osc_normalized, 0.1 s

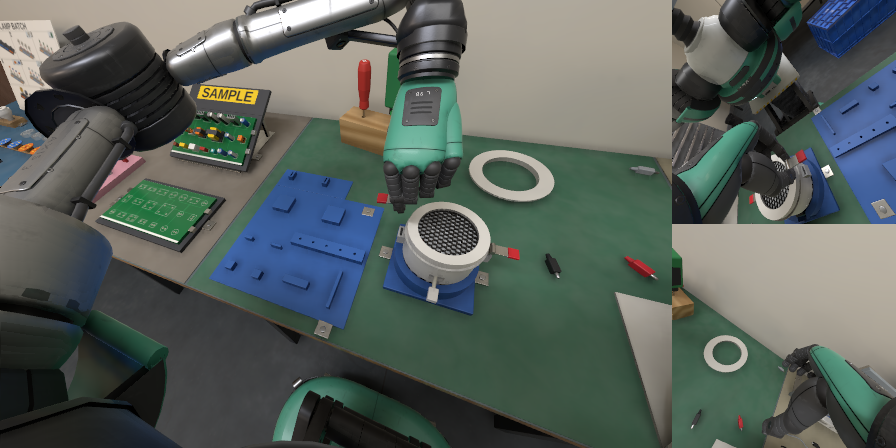R 538 -276 1101, 0 0 -100, 100 0 0, 82, tips 15 -1 125, 21 95 126, 4 95 125, -12 95 122, -27 92 108. L 419 52 934, 3 -9 -100, 99 10 2, 4, tips 15 -33 124, 16 -59 126, 7 -45 64, -10 -42 57, -22 -41 51. Base. Head 22 40. Camera 184 32 1181, 53 29 -79, 36 -93 -9

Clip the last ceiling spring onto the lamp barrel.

[0.000, 0.000, 0.000, 0.000, 0.000, 0.000, -0.70, 0.000, 0.000, 0.000, 0.000, 0.000, 0.000, 0.000, 0.000, 0.000, 0.000, 0.000, 0.000, 0.000, 0.000, 0.000, 0.000, -0.006, -0.045, 0.003, -0.006, -0.018, 1.00, 0.000, 0.000, 0.000, 0.000, 0.000, 0.000, 0.000, 0.000, 0.000, 0.000, 0.000, 0.000, 0.000, 0.000, 0.000, 0.000, 0.000, 0.000, 0.000, 0.000]
